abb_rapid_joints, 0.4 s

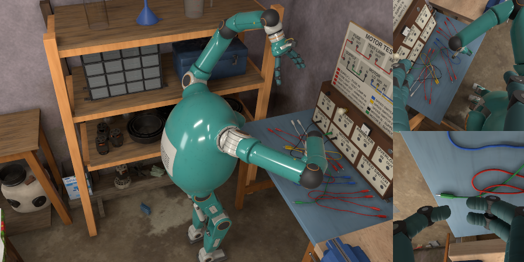R joints 72 85 -68 121 87 -91 69, 357 -358 102, -9 -21 -97, 96 -28 -3, 19, tips 0 -19 129, 12 18 130, -12 18 130. L joints 159 31 -75 65 -46 85 -79, 283 -174 612, 26 -46 -85, -93 -34 -11, 126, tips 0 75 145, 12 -74 147, -12 -74 147. Torso joints 477. Base. Camera -531 -1139 1350, 29 70 -66, 92 -38 0
T_ROB_R: MoveAbsJ [72.1,85.4,-68.1,121.4,87.0,-91.1,69.5], vmax, fine, tool0;
T_ROB_R: g_MoveTo 19.2;
T_ROB_R: Set_thumb [0.0,-18.5,129.5];
T_ROB_R: Set_index [11.5,17.8,130.4];
T_ROB_R: Set_middle [-11.5,17.8,130.3];
T_ROB_L: MoveAbsJ [158.8,31.5,-75.3,65.3,-46.3,84.8,-79.0], vmax, fine, tool0;
T_ROB_L: g_MoveTo 126.1;
T_ROB_L: Set_thumb [0.0,75.1,145.4];
T_ROB_L: Set_index [11.5,-74.1,146.5];
T_ROB_L: Set_middle [-11.5,-74.1,146.5];
Set_torso [476.9];
Set_base [0.0,0.0,0.0];

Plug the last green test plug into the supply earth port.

T_ROB_R: MoveAbsJ [67.8,90.0,-66.6,118.3,93.9,-88.5,103.9], vmax, fine, tool0;
T_ROB_R: Set_thumb [0.0,-18.9,129.4];
T_ROB_R: Set_index [11.5,17.7,130.3];
T_ROB_R: Set_middle [-11.5,17.6,130.4];
Set_base [0.1,0.0,0.0];
